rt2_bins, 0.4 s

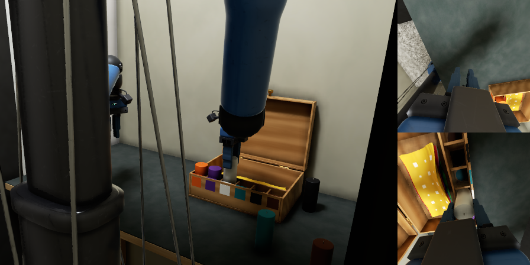R 494 -13 146, 0 0 -100, -100 0 0, 43. L 354 366 203, 0 0 -100, 92 -39 0, 18. Base. Camera -446 -421 527, 84 47 -27, 50 -86 4

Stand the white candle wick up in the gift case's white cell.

0 128 128 120 128 128 128 162 128 128 128 128 128 128 206 128 128 128
